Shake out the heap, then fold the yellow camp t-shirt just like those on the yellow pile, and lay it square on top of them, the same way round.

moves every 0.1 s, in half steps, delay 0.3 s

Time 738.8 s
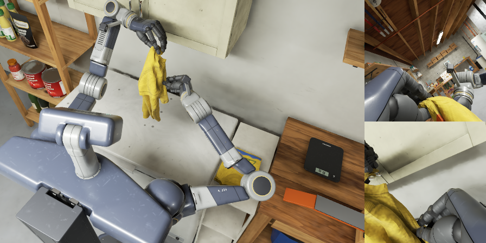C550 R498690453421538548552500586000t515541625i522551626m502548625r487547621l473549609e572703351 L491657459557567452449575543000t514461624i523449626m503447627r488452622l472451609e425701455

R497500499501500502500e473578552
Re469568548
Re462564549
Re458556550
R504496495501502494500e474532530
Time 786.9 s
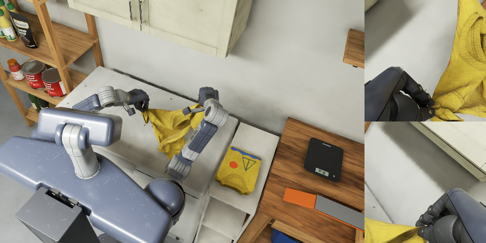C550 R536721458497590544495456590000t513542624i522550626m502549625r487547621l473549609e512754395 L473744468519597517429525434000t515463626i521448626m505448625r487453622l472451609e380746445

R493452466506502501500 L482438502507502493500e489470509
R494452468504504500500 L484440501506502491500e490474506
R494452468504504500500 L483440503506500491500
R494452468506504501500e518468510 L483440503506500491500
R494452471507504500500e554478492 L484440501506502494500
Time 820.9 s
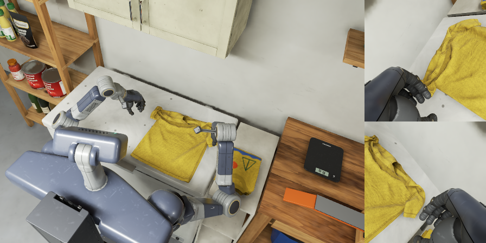C550 R552757434500600500509501600026t515526624i521567625m504568625r488568621l472570609e560768365 L463757473500600500418500443026t515474624i521433625m504433625r487432622l472431610e384758453

L547524504508490490500
L557530505511488488500
L558530506513486487500
L556532507513486487500
L553536509512486485500
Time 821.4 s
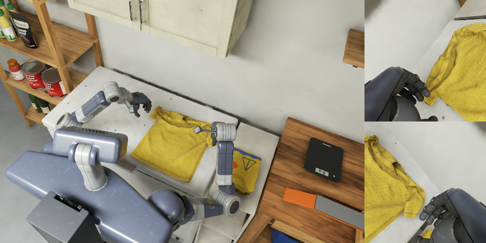C550 R552757434500600499509501600026t515526624i521567625m504568625r488568621l472570609e560768365 L472761475506600506422508438034t515478624i521429625m504429625r487428622l472426610e387762453

L551538510512488485500
L550538512513488487500e520528487
L550538512513486487500
L547540511511486488500
L545544512511488488500
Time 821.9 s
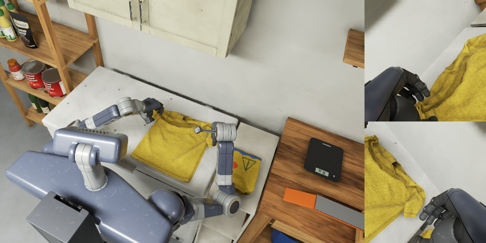C550 R552757434500600499509501600026t515526624i521567625m504568625r488568621l472570609e560768365 L488771478517597518432525431034t515478624i521429625m504429625r487428622l472426610e395770450

L545546512511488491500
L542550511512488493500
L542552514512488493500
L537548517509488492500e525518484
L527540521507490493500e520510490
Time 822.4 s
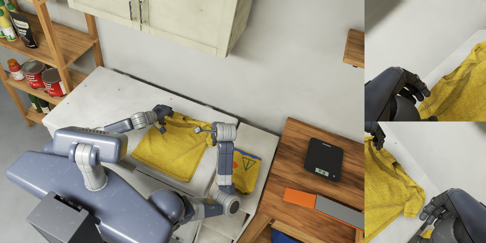C550 R552757434500600499509501600026t515526624i521567625m504568625r488568621l472570609e560768365 L501783482523592531444538427034t515478624i521429625m504429625r487428622l472426610e402778445

L518530522507494496500
L512520519
L506510513
L500502507
hold
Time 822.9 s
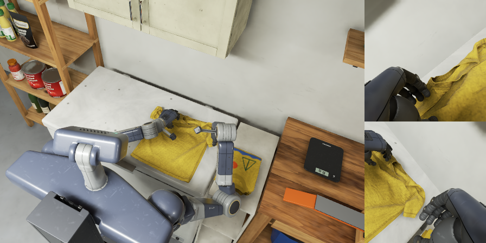C550 R552757434500600499509501600026t515526624i521567625m504568625r488568621l472570609e560768365 L510794488524589540452547425034t515478624i521429625m504429625r487428622l472426610e408783442

hold
hold
L499492503499498498500
L501486506
L505490508
L507498512
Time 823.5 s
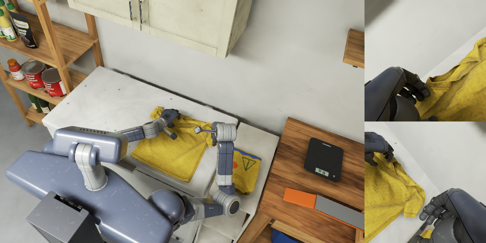C550 R552757434500600499509501600026t515526624i521567625m504568625r488568621l472570609e560768365 L510795490525588540453547425034t515478624i521429625m504429625r487428622l472426610e409783442

L507498515
L507498515
L505502511
L504508510
L503506505
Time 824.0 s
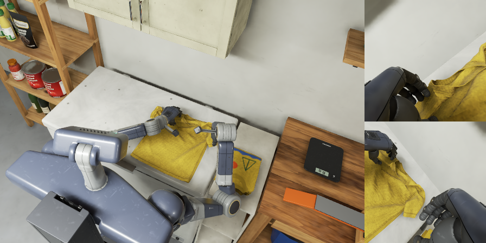C550 R552757434500600499509501600026t515526624i521567625m504568625r488568621l472570609e560768365 L512794493525588539453547425034t515478624i521429625m504429625r487428622l472426610e411781443

hold
hold
hold
hold
hold
hold
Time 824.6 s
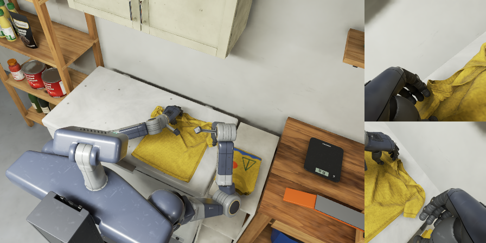C550 R552757434500600499509501600026t515526624i521567625m504568625r488568621l472570609e560768365 L514795495525588539453547425034t515478624i521429625m504429625r487428622l472426610e412781443

Lt500495500i500504500m500505500r500506500l500504500
L497500499
L497502499t500495500i500504500m500505500r500506500l501505500
L499502498t500496500i500504500m500505500r500506500l501505500
L499502498t500496500i500504500m500505500r500506500l500506500
L499502498i500504500m500505500r500506500l500506500
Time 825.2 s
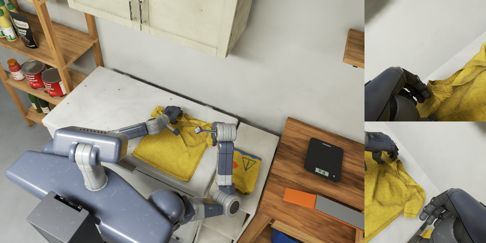C550 R552757434500600499509501600026t515526624i521567625m504568625r488568621l472570609e560768365 L514795495525588539453547425027t515474624i521432625m504433625r487433622l472429610e412781443

Lt500496500i500504500m500505500r500506500l500506499
L497502499i500504500m500505500r500506500l500506499
Lt500496500i500504500m500505500r500506500l500506500
L499500498t499496500i500504500m500505500r500506500
L499500498t499496500i500504500m500505500r500506500l500505500
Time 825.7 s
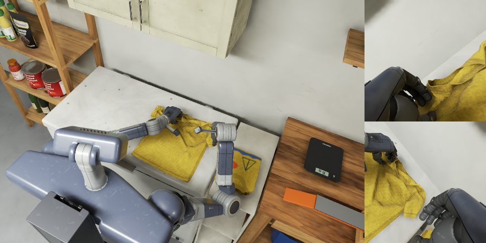C550 R552757434500600499509501600026t515526624i521567625m504568625r488568621l472570609e560768365 L514796495525588540453547425015t516469624i521438625m504440625r487442622l472438609e412781443

Lt500496500i500504500m500505500r500506499l500506500
Lt500496500i500505500m500505500r500505499l500506500
Lt500495500i500505500m500505500l500505500
Lt500495500i500505500m500505500l501504500
Lt500495500i500505500
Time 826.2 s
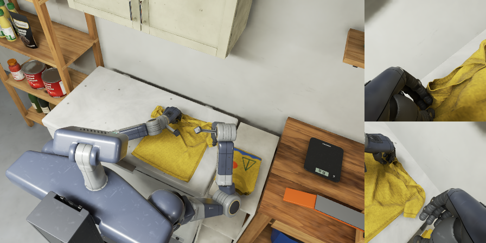C550 R552757434500600499509501600026t515526624i521567625m504568625r488568621l472570609e560768365 L514797495525588540453547425003t515463624i521444625m504448626r487451622l472446609e412781443

Lt500493500i500506499
Lt500491498m500504498
Lt502479492i499511496m500508496
Lt503468485i498518492m501510494
Lt504464482i498520491m501510494
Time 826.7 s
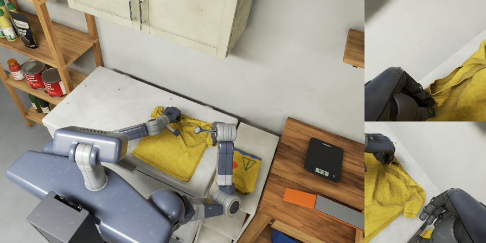C550 R552757434500600499509501600026t515526624i521567625m504568625r488568621l472570609e560768365 L514797495525588539453547425000t515462626i521448626m504451627r487453621l473451610e412781443

hold
hold
Lt504466483
hold
hold
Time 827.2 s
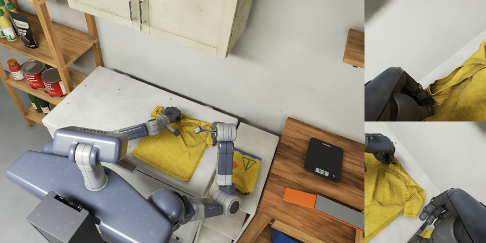C550 R552757434500600499509501600026t515526624i521567625m504568625r488568621l472570609e560768365 L514797495525588540453547425000t515460625i520447626m503455624r487453621l473451609e412781443

hold
L498494501
L499484503498500501500
L500476507495500503500e507474519
L500472512492500505500
L502472518490500506500
L503478520492500505500
L502482522492498505500
L500484526490496506500
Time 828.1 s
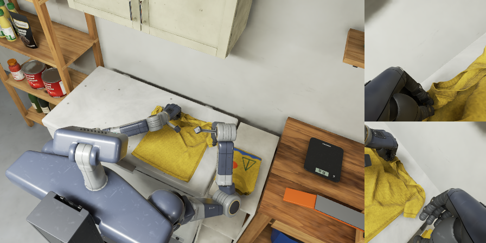C550 R552757434500600499509501600026t515526624i521567625m504568625r488568621l472570609e560768365 L514792497523590536452543423000t515460625i520447626m503455624r487453621l473451609e413777446

L498486527490498506500
L498490527490498506500
L500496531490496506500
L501500532492496505500
L501506532490496504500
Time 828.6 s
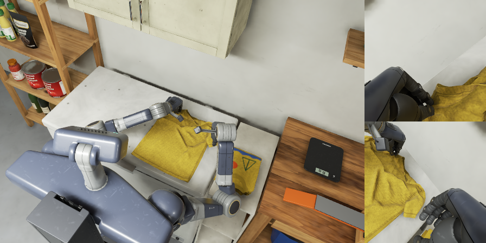C550 R552757434500600499509501600026t515526624i521567625m504568625r488568621l472570609e560768365 L514788503517595528451532419000t515460625i520447626m503455624r487453621l473451609e418769450

L500512531490496504500
L500516531492496505500
L501518528492498505500
L500518523492498505500
L499518517492498505500
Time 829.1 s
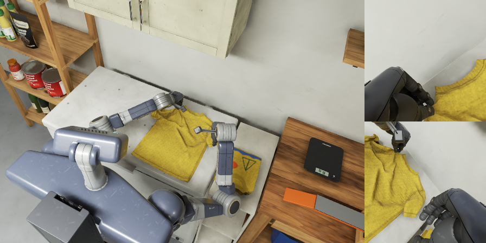C550 R552757434500600499509501600026t515526624i521567625m504568625r488568621l472570609e560768365 L515789512511598519453522414000t515460625i520447626m503455624r487453621l473451609e425763452

L498514513493498504500
L498510508496498500500
L499506503497498499500
L497502499
hold
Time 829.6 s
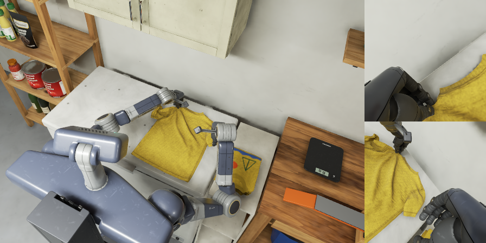C550 R552757434500600499509501600026t515526624i521567625m504568625r488568621l472570609e560768365 L515795518505599511454512412000t515460625i520447626m503455624r487453621l473451609e431758451

hold
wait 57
L501506494
L505514492
L503510493501502502500
L501502497
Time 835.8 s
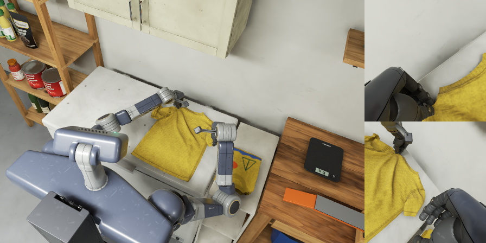C550 R552757434500600499509501600026t515526624i521567625m504568625r488568621l472570609e560768365 L515796519505599509455511411000t515460625i520447626m503455624r487453621l473451609e432758451

L499500498500500500500
hold
hold
hold
hold
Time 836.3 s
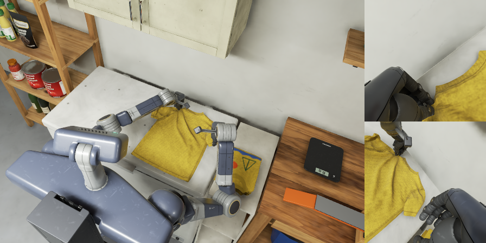C550 R552757434500600499509501600026t515526624i521567625m504568625r488568621l472570609e560768365 L516798518505599510454511412000t515460625i520447626m503455624r487453621l473451609e433759451

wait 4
Lt504466483
Lt503474488i499515494m501502498r500496501l499497500
Lt501493495i500501498m501490500r500493500l498491501
Lt500511499i501489500m500483501r499483501l499484500
Lt500515499i501486500m500483501r500487500l500483500
Lt500518501i501484500m501485501r501492499
Lt500509501i500493499r501493500l501493499
Li500499499
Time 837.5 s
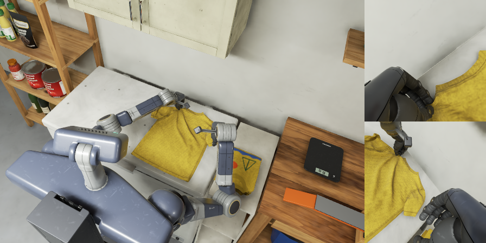C550 R552757434500600499509501600026t515526624i521567625m504568625r488568621l472570609e560768365 L516798518505599510454511412004t515462623i521442626m503444624r487442622l471440610e433759451

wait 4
Lt499500500
hold
L499498498
L499492498
L498484501t500500499
L498474501t501499500
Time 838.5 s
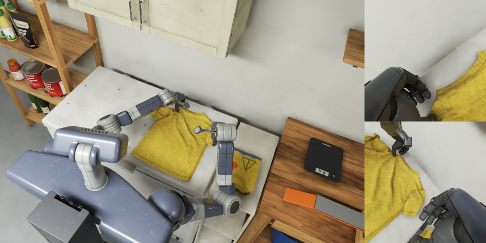C550 R552757434500600499509501600026t515526624i521567625m504568625r488568621l472570609e560768365 L516798518505599510454511412027t515474625i521433625m504432625r488432622l472430609e433759451

L498466501
L496460500499502498500e501476509
L493460497497504499500
L486456492498508501500
L476454484498512501500
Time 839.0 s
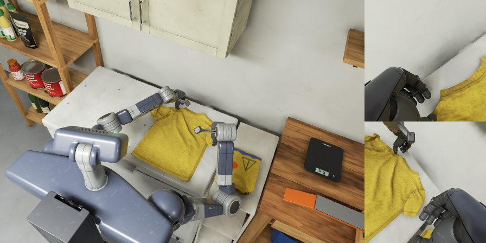C550 R552757434500600499509501600026t515526624i521567625m504568625r488568621l472570609e560768365 L517793518505599510454511412026t515474624i521433625m504432625r488432622l472430609e434756451

L466450476497514502500
L459448469497514502500
L453446463497514502500
L448448457497514502500
L445450454497514502500e451496512
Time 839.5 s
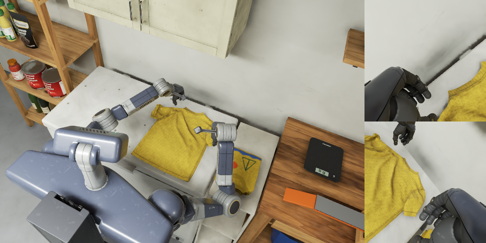C550 R552757434500600499509501600026t515526624i521567625m504568625r488568621l472570609e560768365 L512781515505600507447508416026t515473624i521433625m504432625r488432622l472430609e428753454

L444452452497514502500
L444452452497514502500
L446454451497516502500
L450460451497514502500
L453464451497512502500
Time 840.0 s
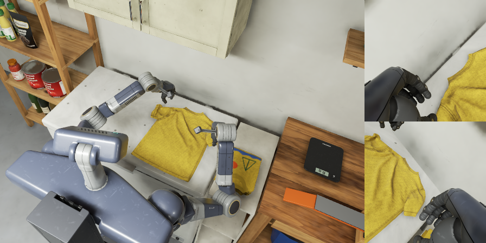C550 R552757434499600499509501600026t515526624i521567625m504568625r488568621l472570609e560768365 L498767504504600505436506423026t515473624i521433625m504432625r488432622l472430609e414754457

L455466450497512502500
L455466450498512501500e471492502
L457466449498512501500
L456468448498512501500
L453470444498512501500
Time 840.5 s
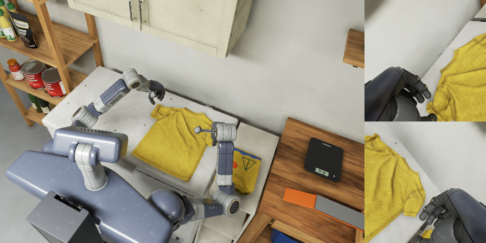C550 R552757434500600499509501600026t515526624i521567625m504568625r488568621l472570609e560768365 L485756491503600502427503432026t515473624i521433625m504432625r488432622l472430609e405754458

L453472444497512502500e467486500
L454472441497512502500e451470500
L453474440498512501500e437462497
L456478445498512501500e442460494
L462482451498510501500e444456490
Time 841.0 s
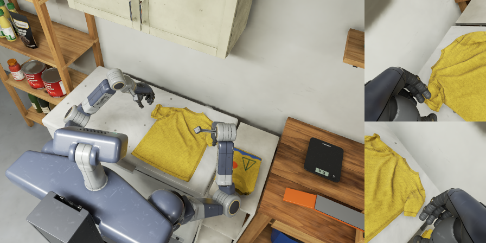C550 R552757434499600499509501600026t515526624i521567625m504568625r488568621l472570609e560768365 L473748476502600501419502441026t515473624i521433625m504432625r488432622l472430609e396753457

L471486461498506501500e449460490
L479490470498504501500e467478492
L489494483
R499498498
hold
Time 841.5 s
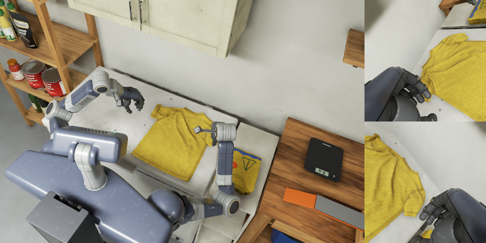C550 R552757434500600499509501600026t515526624i521567625m504568625r488568621l472570609e560768365 L462743462501600500414501449026t515473624i521433625m504432625r488432622l472430609e380742455

hold
R503498505500496500500t500502500i500499500m500498500r500498500l500499500 L512502485500506500500t500499500i500502500m500502500r500501500l500502500
R507500515502490499500t500504499m500499500e508488495 L524504471500510500500t500496499m500501500
R512502523502486499500t500501500m500498500e514482492 L540510459500514500500t500499500m500502500
R517504527500482500500t500504499i500498500e509482499 L553514448500516500500
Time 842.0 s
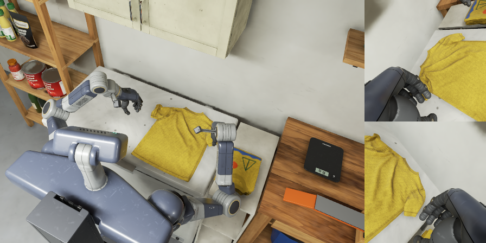C550 R552757434500600499509501600026t515526624i521567625m504568625r488568621l472570609e560768365 L461742461500600500414500450026t515473624i521433625m504432625r488432622l472430609e378741455

R517506532500480500500t500499500i500499500 L558518445500518500500
R516510533500482500500 L556520446500520500500
R513512532502482499500 L554524447500520500500
R515512531502480499500 L554526450500518500500e547506508
R514514529500480500500 L554528450499518498500e545506505
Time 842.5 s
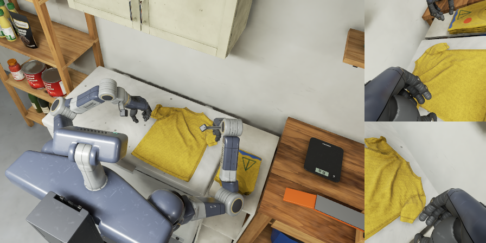C550 R556758440500600499495501600021t515530624i521565625m504566625r488566621l472569609e562764365 L472745449500600500408500462023t515472624i521434625m504434625r488433622l472432609e388740458

R514516529500482500500 L553528453501518497500
R512518528503482501500 L551532454502518499500
R512518528503480501500 L552534456500520500500
R512520528502480499500 L554534457499520498500
R511520526502482499500 L551536461500518500500
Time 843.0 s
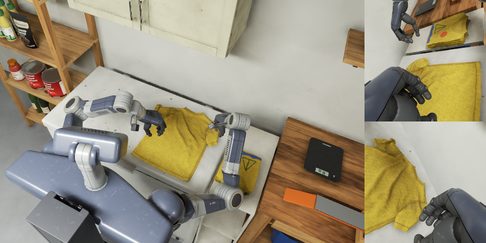C550 R560762450500600499477501597022t515528624i521565625m504566625r488566621l472569609e561762369 L488753436500600500402500479023t515472624i521435625m504434625r488433622l472432609e402742460

R511522526500482500500 L549538462500518500500e545510493
R511522526500482500500 L552536463499520498500
R509526525502480499500 L552538466499518498500
R508528524502480499500 L550542467502518499500
R508534524500482500500 L550546467502518499500
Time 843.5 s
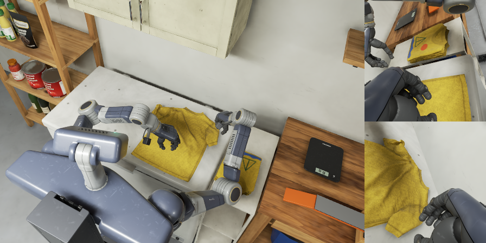C550 R564768458500600500459500591022t515528624i521565625m504566625r488566621l472569609e560760374 L503763425499600500400499498023t515472624i521435625m504434625r488433622l472432609e415746459

R509540522499482498500 L549552469499518498500
R509546522501482497500 L548556470499518498500
R507550522502482499500 L546556471501518497500e533522482
R504546518500484500500 L540554473501518497500e527520483
R502540515500486500500 L533548477500514500500e525516484
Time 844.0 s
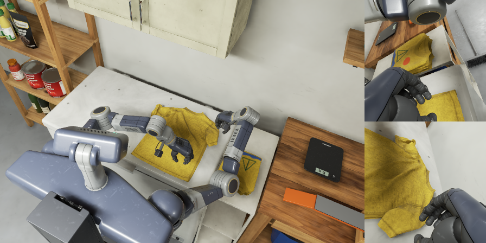C550 R568778465500600500443500582022t515528624i521565625m504566625r488566621l472569609e557756380 L517776416499600500401499516023t515472624i521435625m504434625r488433622l472432609e428752455

R502532511502490499500 L524536482500510500500e519516486
R500520507502492499500 L516524488499508498500
R499510503 L506512494
L499502498
R496496498
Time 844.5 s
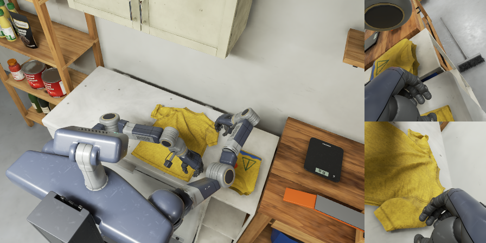C550 R570790470500600500432500573022t515528624i521565625m504566625r488566621l472569609e553752387 L528790409499600500405499530023t515472624i521435625m504434625r488433622l472432609e436757450

hold
hold
hold
hold
R495498496
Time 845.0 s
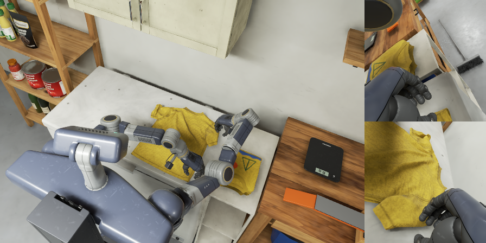C550 R570791471500600500431500572022t515528624i521565625m504566625r488566621l472569609e553750389 L530792409500600499405500532023t515472624i521435625m504434625r488433622l472432609e436758449

R493498497
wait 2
R493508497 L498508501
R493516497 L498518501502500499500
R493520497 L498522501
R494520499 L498520501
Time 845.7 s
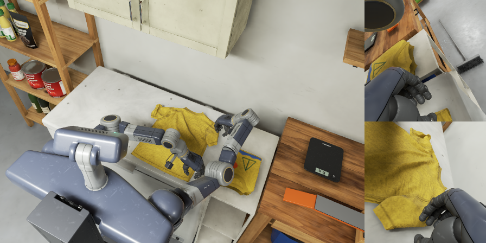C550 R569792470500600500431500572022t515528624i521565625m504566625r488566621l472569609e553751388 L529792409500600499405500532023t515472624i521435625m504434625r488433622l472432609e436758449

R493520497499500498500 L499520503
R493520497 L498520504
hold
R496502498 L497502499500498500500
Ri500501500
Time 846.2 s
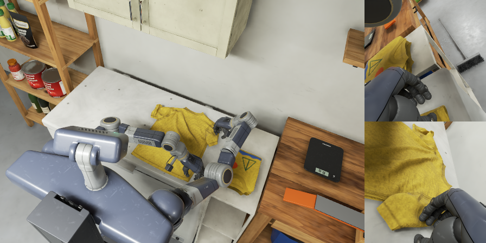C550 R569797470500600500431500572022t515528624i521565625m504566625r488566621l472569609e552754388 L530797409500600500405500532023t515472624i521435625m504434625r488433622l472432609e435761448

hold
Rt500503500i500497500m500496500r500497500l500496500 Lt500496500i500504500m500503500r500505500l500504500
Rm500495500r500496500l500495500 Lm500504500r500506500
Rt500503500l500495500 Lt500495500i500505500m500504500r500506500l500505500
Rt500503500i500496500m500495500r500496500l500495500 L497500499t500495500i500505500m500504500r500506500l500504500
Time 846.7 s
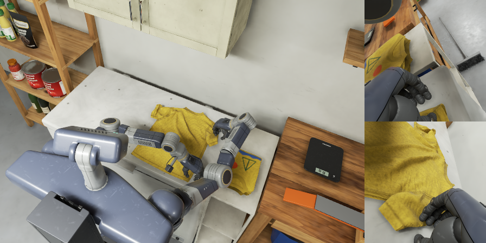C550 R568799470500600500431500572022t515528624i521565625m504565625r488566621l472569609e552755388 L530799410500600500405500531022t515472624i521435625m504434625r488433622l472432609e435762448

Rt500503500m500495500r500496500l500495500 Lt500495500i500505500m500504500r500506500l500504500
Ri500496500m500495500r500496500l500495500 Lt500495500i500505500m500504500r500506500l500504500
Rt500503500i500496500m500495500r500496500l500495500 Lt500495500i500505500m500504500r500506500l500504500
Rt500503500i500496500m500495500r500496500l501495500 Lt500495500i500505500m500504500r500506500l500504500
Rt500503500i500496500m500495500r500496500l501495500 Lt500495500i500505500m500504500r500506499l500504500
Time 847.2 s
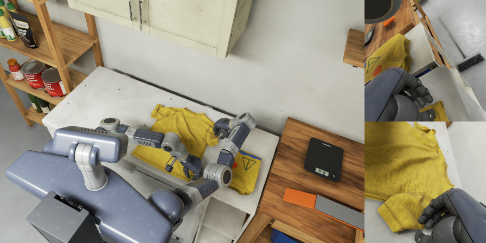C550 R568799470500600500431500572011t515533624i521560625m504557625r488560621l472560609e552755388 L530799410500600500405500531009t515465625i521442625m504441625r488443622l472439609e435762448

Rt500503500i500496500m500495500r500496500l500495500 Lt500494499i500506499m500505500r500506499l500504500
Rt500503500i500496500m500495500r500496500l500495500 L499502498t500494500i500506499m500505500l500505500
Rt500504500i500496500m500495500r500496500l500495500 Lt500494500m500505500l500505500
R497502499i500495500r500496500 Lm500505500l501505500
Rt500504500i500495499r500496500 Lt501492497i499504498m500502499
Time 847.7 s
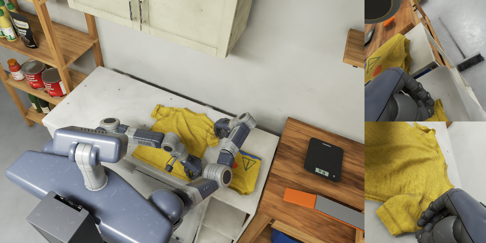C550 R568799470501600500431500572000t515537624i521554625m504550626r488554621l472553609e552755388 L530799410500600500405500531000t515460625i521449626m504447625r488452621l472445609e435762448

Rt500505500i500495499r500496500 Lt503478492i498512495m500506497
R498502497 Lt504467486i497518492m500509495l500501500
R498504497t500506499 Lt505465483i497520490m501510495
Rt500507499 Li497521490
Rt500507499
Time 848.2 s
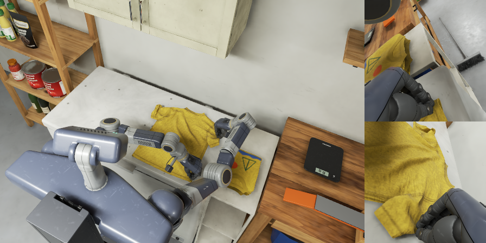C550 R568799471501600500431500572000t515539625i521550625m504547626r487548621l472549609e551754388 L530799410500600500405500531000t513456625i521449626m504451625r488453621l473451609e435762448

Ri500499499 Lt505472485
Rt501514495i499492497m500496498 L497502499i496519491
Rt503525488i498486494m501493496
Rt504532482i498481491m501491494
R496504498t505531483
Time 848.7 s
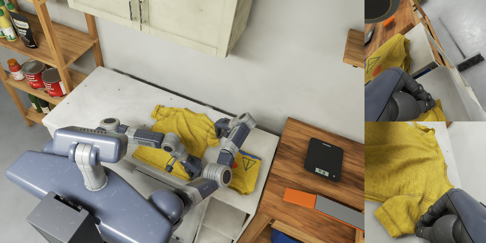C550 R568799471501600500431500572000t515541626i521550625m504547626r488547621l472549609e552755388 L530799410500600500405500531000t514450623i523450625m506451625r488453621l472451609e435762448

Rt506531484
R496504498498500501500t506529485 L496502500
hold
R494504499
hold
